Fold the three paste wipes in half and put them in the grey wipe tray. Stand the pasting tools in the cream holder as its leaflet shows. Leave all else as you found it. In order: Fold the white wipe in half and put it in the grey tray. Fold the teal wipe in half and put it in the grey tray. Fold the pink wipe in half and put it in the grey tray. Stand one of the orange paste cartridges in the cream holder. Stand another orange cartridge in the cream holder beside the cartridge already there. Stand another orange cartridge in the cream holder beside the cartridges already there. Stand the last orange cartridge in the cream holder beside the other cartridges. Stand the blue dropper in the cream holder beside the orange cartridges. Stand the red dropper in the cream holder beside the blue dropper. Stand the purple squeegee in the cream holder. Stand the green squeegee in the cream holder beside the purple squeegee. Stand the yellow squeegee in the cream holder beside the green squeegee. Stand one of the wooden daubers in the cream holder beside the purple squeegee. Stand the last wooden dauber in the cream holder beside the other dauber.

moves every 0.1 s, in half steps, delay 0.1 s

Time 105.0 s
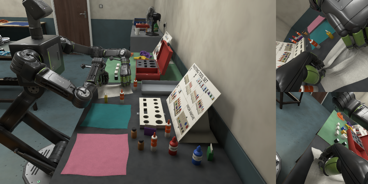C526 R437639568502600501500499600000t517546621i521560625m505556623r488555622l472557609e431615473 L476639571504600499501501600000t516454621i521439624m504439625r488441622l472439609e419602638

R498434500 L498432498502500500500r500501500
R498432500 L496432498502500500500t500494498i500506499l500501500
R498432500 L496432496502500498500m500503499
R498434500500500498500 L498432498502500496500
R498434500 L498432498500500496500t500493498i499506498r500501500l500501500e510468500
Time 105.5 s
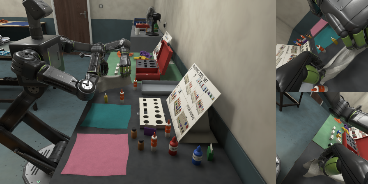C526 R437623569502600501500499600000t516546621i521560625m505556624r488555622l472557609e435607476 L476623571505600500501500600000t516454621i521440625m505439625r488442622l472440609e421596638

R498432500500500498500 L498434498500500496500m500503499e510466500
R498432500500500498500 L496434498500500494500m500504499
R498432500500500496500 L496432498500500494500t500493497i500507498r500501500l500501500
R498434498500500496500r500498499 L496434498500500494500t500492497
R498440498500500496500 L498438498500500494500i500508498
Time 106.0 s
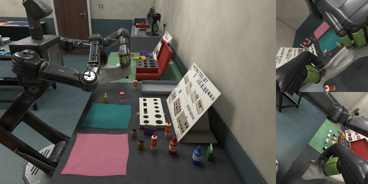C526 R437603569505600501501499600000t516546621i521560625m505556624r488555622l472557609e439594481 L476604572510599500501500600000t516454621i521439625m504440625r488443622l472441609e424587638

R498446498500500496500 L498444498500500494500m500504498r500501500
R498456500500500496500 L498456496500500494500l500501500
R498466498 L498468496500500494500i499508497m500505498
R498480498 L498480498
hold
